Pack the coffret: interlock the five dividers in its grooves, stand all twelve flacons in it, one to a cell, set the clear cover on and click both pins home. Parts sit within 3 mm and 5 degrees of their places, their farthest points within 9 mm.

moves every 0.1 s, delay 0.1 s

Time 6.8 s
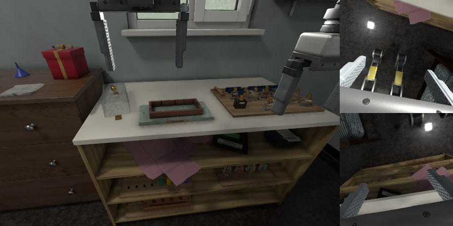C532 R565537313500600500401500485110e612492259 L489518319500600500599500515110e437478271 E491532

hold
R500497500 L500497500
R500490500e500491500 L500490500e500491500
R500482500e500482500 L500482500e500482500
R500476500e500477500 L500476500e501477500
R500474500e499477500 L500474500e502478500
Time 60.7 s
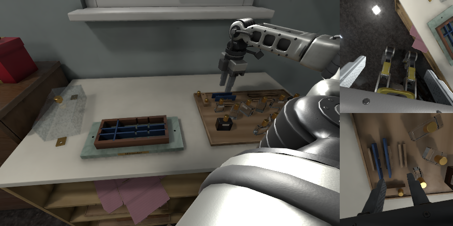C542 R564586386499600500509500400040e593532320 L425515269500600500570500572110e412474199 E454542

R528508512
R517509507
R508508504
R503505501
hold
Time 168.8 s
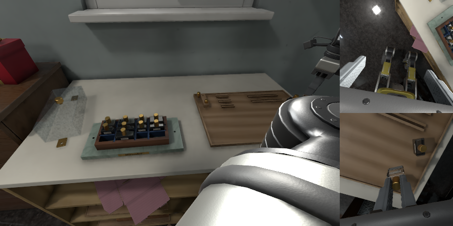C542 R618573360500600501581499558015e609527288 L425516269500600500570500572110e411475199 E454542

R438493487499507501500e502502489
R437496486500507500500e501501494
R436496486500507501500e500501500
R436497487500507501500
R435498488500507501500
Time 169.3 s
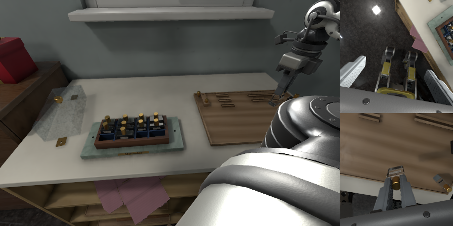C542 R585570352501600500588499547015e610526286 L425515269500600500570500572110e411474199 E454542

R435498487499507501500
R435497487499508501500e493500527
R436497487500508501500e491504532
R436497487500507501500
R436497487500507501500
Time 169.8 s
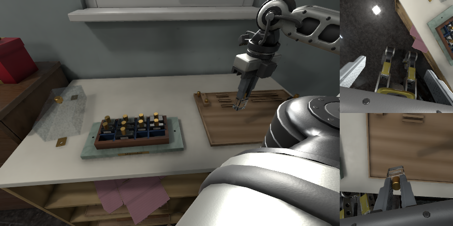C542 R547568345501600500594499534015e605526300 L425515269500600500570500572110e411474199 E454542

R436497487499507501500
R436497487499507501500
R437497486500507501500
R437497486500508501500
R437497487500508500500
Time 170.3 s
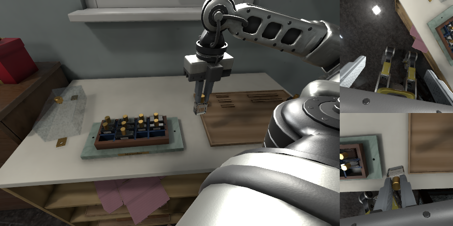C542 R514567338500600500598500521015e586530328 L425515269500600500570500572110e411474199 E454542

R436498487500507500500
R437498487500507501500
R442501488500507501500e440505525
R449504489500506500500e446497516
R459508491e461496510
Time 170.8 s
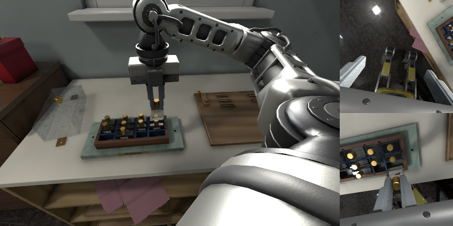C542 R486566332501600500599499511015e553533345 L425515269500600500570500572110e412474199 E454542

R470512493500501501500
R483513497
R493510499
R499506499
hold
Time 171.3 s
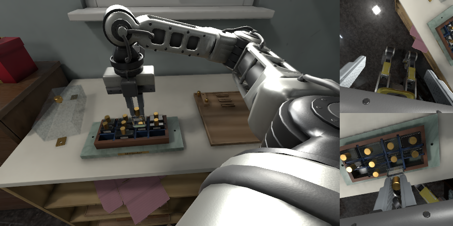C542 R477572330500600500600500510015e545534346 L425515269500600500570500572110e412474199 E454542

R500500500
hold
R500500500
R500504500
R500510500
R501517500500501500500
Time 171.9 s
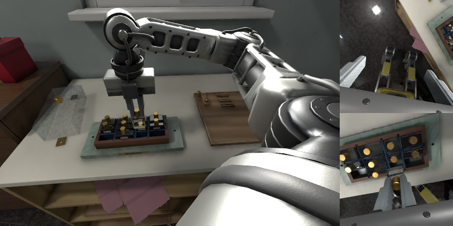C542 R477574330500600500600500510015e545535346 L425515269500600500570500572110e412474199 E454542

R501521500
R500521500500501500500
R500517500
R500515500
R500513500
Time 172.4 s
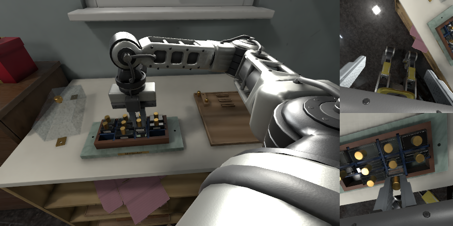C542 R477585330500600500600500508015e547539346 L425515269500600500570500572110e412474199 E454542

R500512500
R500512500
R500511500
R500508500
hold
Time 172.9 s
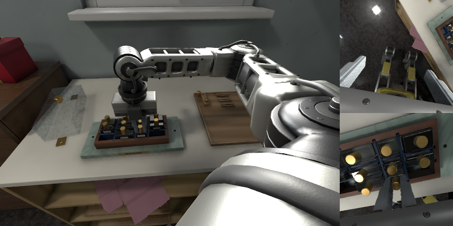C542 R477590330500600500600500508015e547541345 L425515269500600500570500572110e412474199 E454542

R500501500
hold
hold
R500500500
hold
hold
hold
R500500500500500500514
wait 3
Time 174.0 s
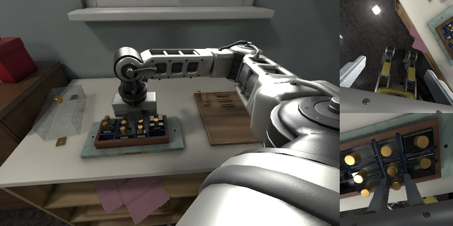C542 R477590330500600500600500508029e547541345 L425515269500600500570500572110e412474199 E454542

R500498500
R500492500
R502484500
R506476502
R515472506500501500505
R531475512500502500500
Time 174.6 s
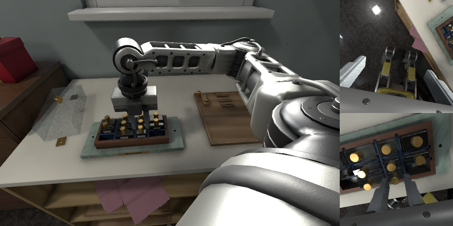C542 R479582331500600500600500508029e550538345 L425515269500600500570500572110e412474199 E454542

R547482518500504500500
R557490521500505500500
R561496522500506499500
R562499523500507499500
R563500522500507500500
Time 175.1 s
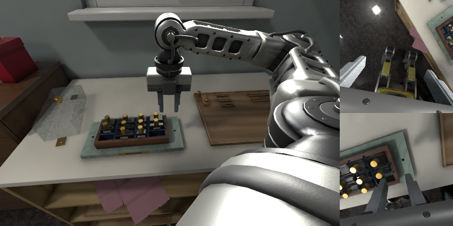C542 R506575341500600500600500500034e580532333 L425515269500600500570500572110e411474199 E454542

R564500520500507500500
R565500518500507499500e543489454
R565501516500507499500e535491454
R565501514500507500500e529491454
R566501511500507500500e524493455
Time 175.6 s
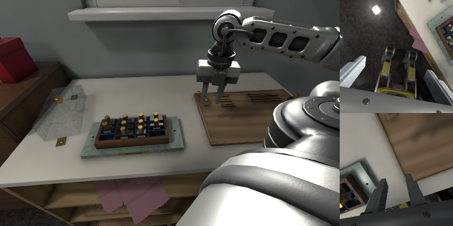C542 R540576350500600500599500487034e602526308 L425515269500600500570500572110e411474199 E454542

R566500508500507499500e519495458
R566500506500507499500e515496461
R566500504500507499500e511497465
R566501501500507500500e508498469
R567501498500506500500e506499472
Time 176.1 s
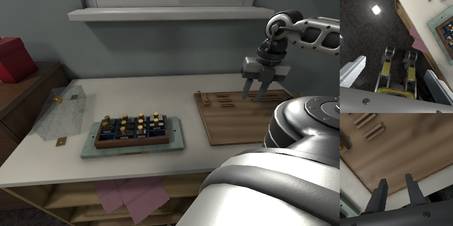C542 R579576354499600500596501472034e609524288 L425515269500600500570500572110e412474199 E454542

R567500496500506499500e504498477
R566501494500507499500e503501480
R566501493500507499500
R564502492500507499500
R560503492500506499500
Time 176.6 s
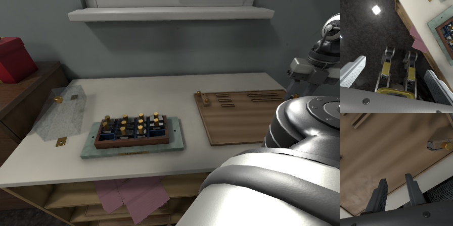C542 R614577350499600500592500461034e610524278 L425515269500600500570500572110e411474199 E454542

R552505493500505499500
R542507495e500506503
R529509497
R516509498
R508507499
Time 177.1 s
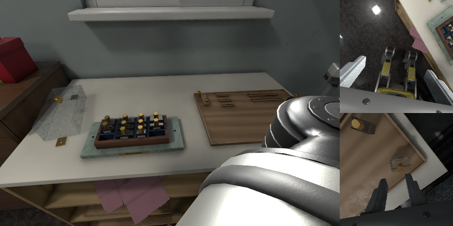C542 R634580347500600500590500457034e610526279 L425515269500600500570500572110e411474199 E454542

hold
hold
hold
R500507501
R500515501500499500500
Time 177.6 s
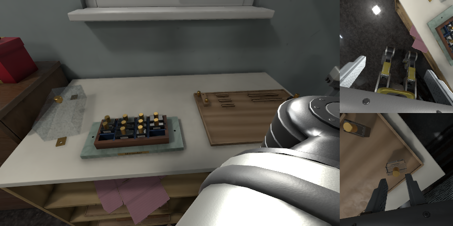C542 R635582347500600500590500457034e610526280 L425515269500600500570500572110e412474199 E454542

R499521501
R499522500
R500519500
R500513500
R500507500
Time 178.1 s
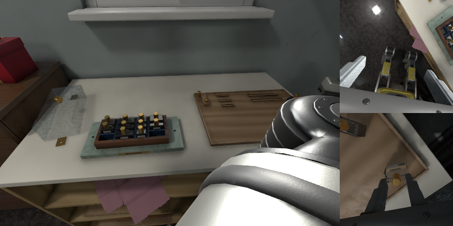C542 R635591348500600500591500458034e611530280 L425515269500600500570500572110e412474199 E454542

R500503500
hold
hold
R500500501500500500466
hold
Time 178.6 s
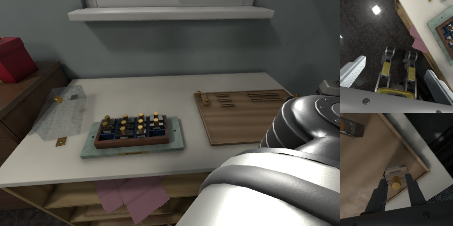C542 R635593348500600500591500458015e611530280 L425515269500600500570500572110e412474199 E454542

hold
hold
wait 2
R500494500
R498486500
R489477500e500493494
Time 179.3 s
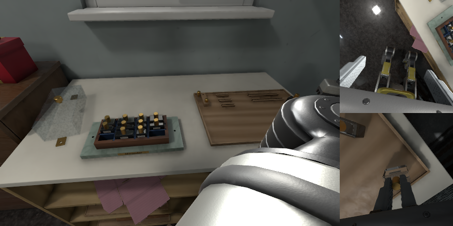C542 R634589348500600500591500458015e610529280 L425515269500600500570500572110e411474199 E454542

R478472501500499500500e500492492
R464474503500498500500e500491493
R454479504500496501500e500493497
R455486504500495501500
R462492503500496500500
